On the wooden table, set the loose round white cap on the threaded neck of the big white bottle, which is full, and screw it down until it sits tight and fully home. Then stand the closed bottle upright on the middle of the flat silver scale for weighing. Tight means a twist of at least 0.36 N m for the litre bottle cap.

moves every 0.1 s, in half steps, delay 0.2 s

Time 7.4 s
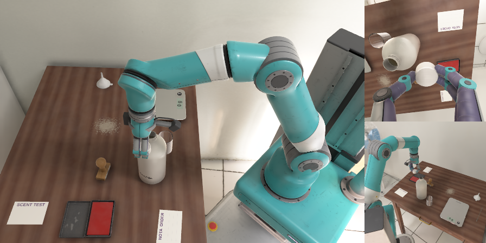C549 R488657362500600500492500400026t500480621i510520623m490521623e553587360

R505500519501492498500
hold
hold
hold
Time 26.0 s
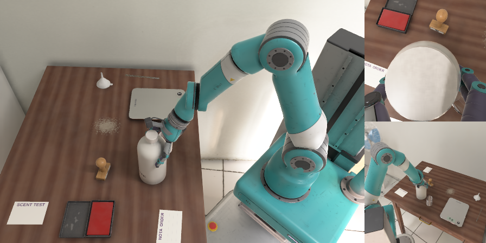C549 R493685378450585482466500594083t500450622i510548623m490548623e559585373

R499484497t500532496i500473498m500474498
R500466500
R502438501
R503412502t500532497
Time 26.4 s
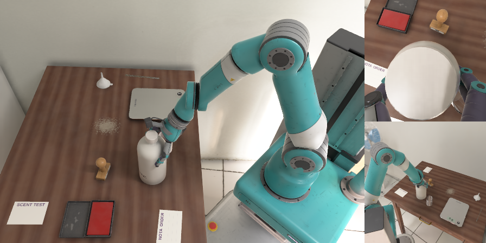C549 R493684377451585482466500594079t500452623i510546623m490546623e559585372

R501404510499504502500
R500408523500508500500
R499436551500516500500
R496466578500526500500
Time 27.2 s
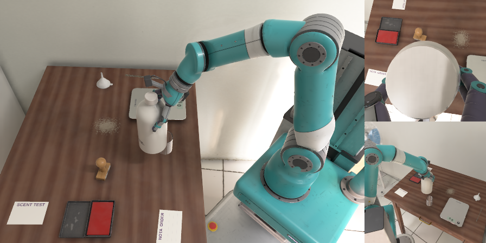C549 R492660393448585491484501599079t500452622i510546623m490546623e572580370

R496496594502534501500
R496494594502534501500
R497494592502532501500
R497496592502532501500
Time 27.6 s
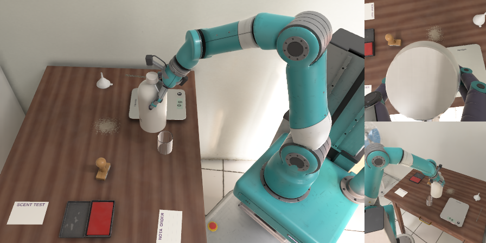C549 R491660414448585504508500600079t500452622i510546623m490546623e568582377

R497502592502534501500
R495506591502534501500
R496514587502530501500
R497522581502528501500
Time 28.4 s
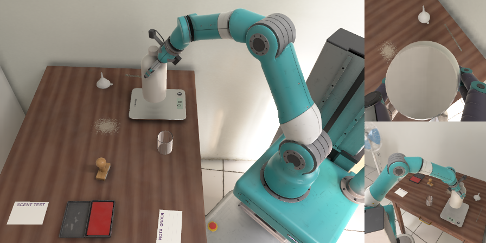C549 R489667452455585526551501586079t500452622i510546623m490546623e558594394

R500518500
R501502498502500501500
hold
hold
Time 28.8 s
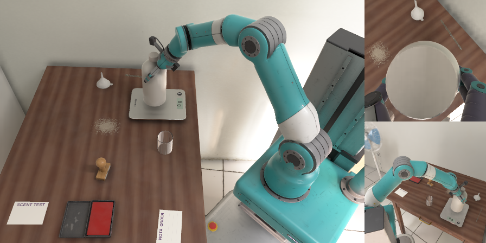C549 R489675455456585528554500584079t500452622i510546623m490546623e555597397

hold
hold
hold
R503492499
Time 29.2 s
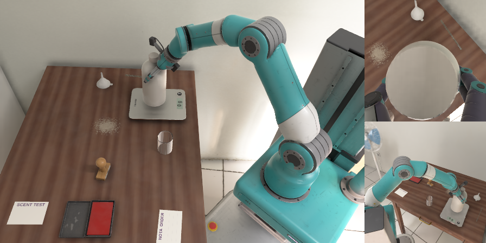C549 R489675455456585528554500584079t500452622i510546623m490546623e555597396

hold
hold
hold
R501506498502500501500
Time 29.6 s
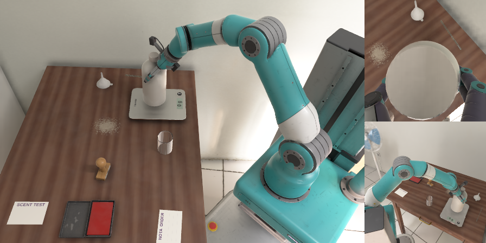C549 R489675455456585529554500584079t500452622i510546623m490546623e555597396

R501516498
R499518497501500503500
R501514498
R501510498501500503500
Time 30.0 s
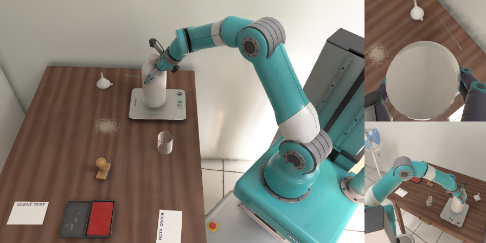C549 R489678455455585529554500584079t500452622i510546623m490546623e555598397

R501506498
hold
hold
hold
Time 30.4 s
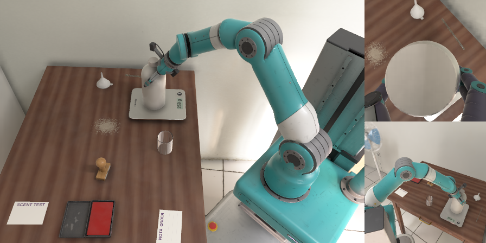C549 R488681455454584529554500584079t500452622i510546623m490546623e554599398

R500502500t500516500i500486500m500487500
Rt500501500i500500501m500500501
R501500498t500499500i500502500m500501500
R501498498t500498500i500503500m500503500
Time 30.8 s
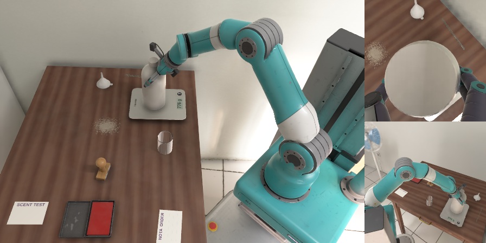C549 R488681455454584529554500584080t500452622i510546623m490546623e554599398

R507490497t500497500i500503500m500503500
R512478491t500492500i500508500m500508500
R520462487499500497500t500488501i500513500m500511501
R527448484t500491501
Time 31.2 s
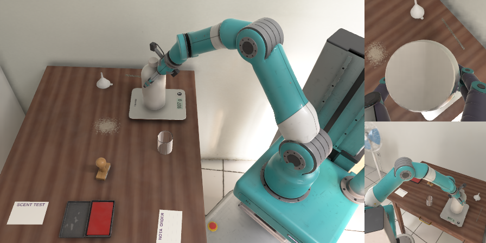C549 R489680454454584529554500584086t500449622i510549623m490549623e554598397

R534440479499500497500t500494500m500507500
R535434477t500498499
R534434479498500499500i500501500
R530442481
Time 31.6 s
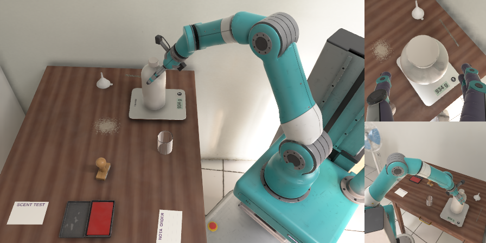C549 R495669451455584529554500584106t500437623i510562623m490561624e561591392

R525452483
R520462487
R511478493
R504492498
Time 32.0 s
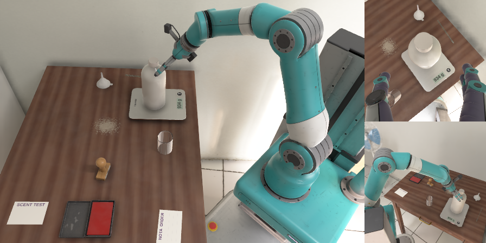C549 R501657446455585529554500584106t500437622i510563623m490563623e568585385

hold
hold
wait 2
R499502502
hold
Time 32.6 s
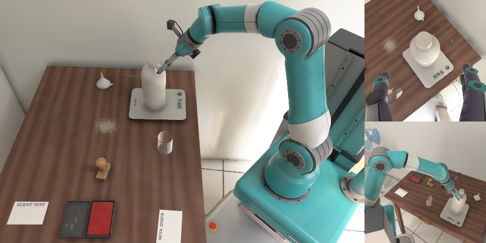C549 R503654445455585529554500584106t500436622i510563623m490563623e570584383

hold
hold
hold
hold
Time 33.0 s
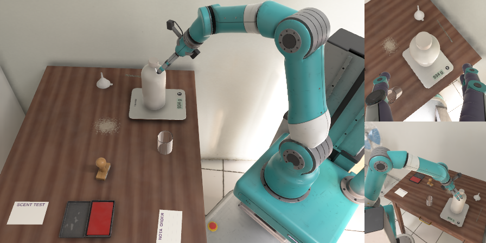C549 R503654445455585529554500584106t500436622i510563623m490563623e570584383

hold
hold
hold
hold
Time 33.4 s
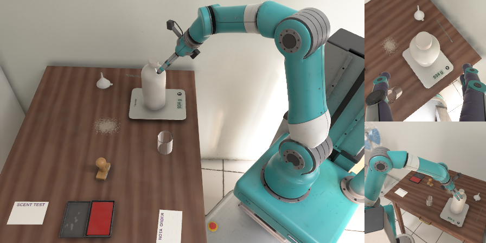C549 R503654445455585529554500584106t500436622i510563623m490563623e570584383

done
